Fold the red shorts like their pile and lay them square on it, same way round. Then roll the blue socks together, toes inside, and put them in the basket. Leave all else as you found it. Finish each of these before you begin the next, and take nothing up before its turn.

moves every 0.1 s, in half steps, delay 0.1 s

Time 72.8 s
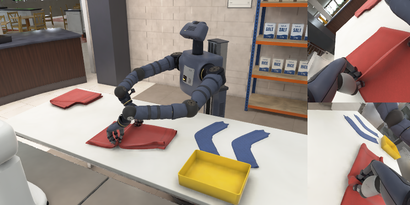C524 R471685598501600500587499451003t514532625i521550626m501550626r488545621l472549609e468636682 L445685553499600501587501450001t517465625i522448626m503450626r488452622l472451609e541643555

R500462502 L500462500
R500462500 L500462500
R500460500 L500460500500500498500
R502462500500500502500 L500460500
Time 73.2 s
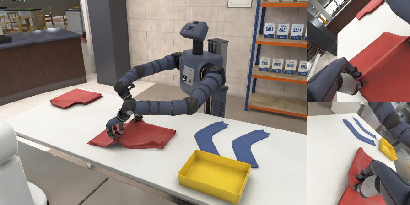C524 R471678598501600500587499451003t514532625i521550626m501550626r488545621l472549609e467633682 L445678553499600500587501450001t517465625i522448626m503450626r488452622l472451609e541639555

R500462502 L500462500
R500464502 L500464500
R500466500 L500468500
R500470500 L500470500
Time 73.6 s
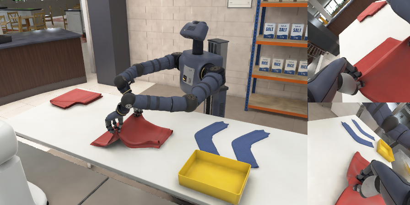C524 R471670598500600500587500451003t514532625i521550626m501550626r488545621l472549609e467629682 L445670553500600500587500450001t517465625i522448626m503450626r488452622l472451609e540636555

R500476500 L500474500
R502480500 L500480502
R502488502 L500488502
R500496502
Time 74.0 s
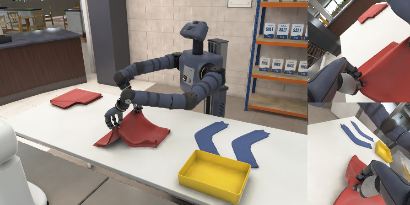C524 R471665598500600500587500451003t514532625i521550626m501550626r488545620l472549609e467627682 L445665553500600500587500450001t517465625i522448626m503450626r488452622l472451609e539634555

hold
hold
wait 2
L500498500
R500492500e498486502 L500492500e500488500
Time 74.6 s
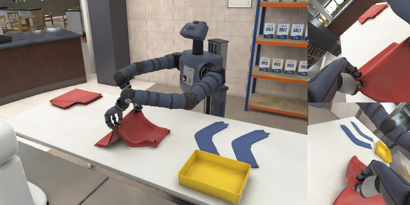C524 R471665598500600500587500451003t514532625i521550626m501550626r488545620l472549609e467627682 L445665553500600500587500450001t517465625i522448626m503450626r488452622l472451609e539634555

R500482500e498474502 L500482500e498476498
R502468502e498466502 L500470500e500468500
R502460502e500462502 L502460500e500460500
R500448500e500452500 L500448500e500450500
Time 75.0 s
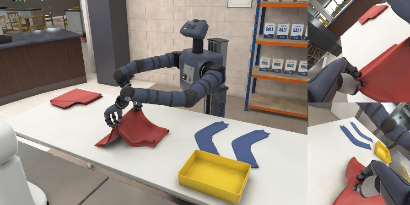C524 R471660598500600500587500451003t514532625i521550626m501550626r488545620l472549609e467620682 L445660553500600500587500450001t517465625i522448626m503450626r488452622l472451609e539627555

R500446502e500452500 L502444500e498452500
R500450502e500454500 L500450500e498454502
R500454502e500454500 L500454502e498454500
R500454500e500454500 L500452502e500454500
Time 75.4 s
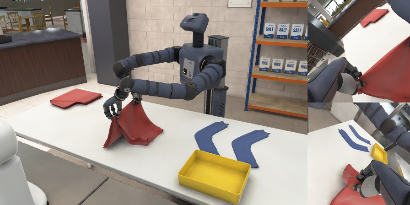C524 R471649598500600500587500451003t514532625i521550626m501550626r488545620l472549609e467609682 L445649553500600500587500450001t517465625i522448626m503450626r488452622l472451609e539617555

R500454500e500454500 L500452500e500454500
R502458502e500460500 L500458500e500458500
R502462502e498464502 L502464500e500464500
R500458500e500460500 L500458500e498460502
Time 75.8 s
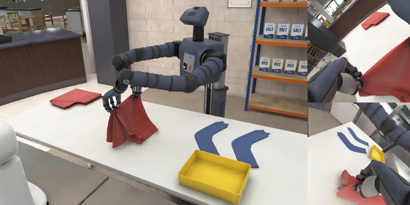C524 R471639598500600500587500451003t514532625i521550626m501550626r488545620l472549609e467601682 L445639553500600500587500450001t517465625i522448626m503450626r488452622l472451609e539608555

R500454500e500454500 L500454500e498454500
R502458502e500458502 L500458502e500456500
R500456502e498458502 L502456500e500458500
R500456502e500456500 L500456500e500456500
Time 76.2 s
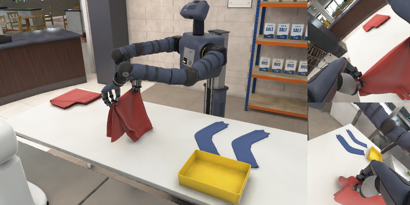C524 R471629598500600500587500451003t514532625i521550626m501550626r488545620l472549609e467591682 L445630553500600500587500450001t517465625i522448626m503450626r488452622l472451609e539598555

R500460500e500460500 L500460500e500460500
R500468500e500466502 L502468500e500466500
R502478502e498472502 L500478500e500472500
R502490502 L500490500
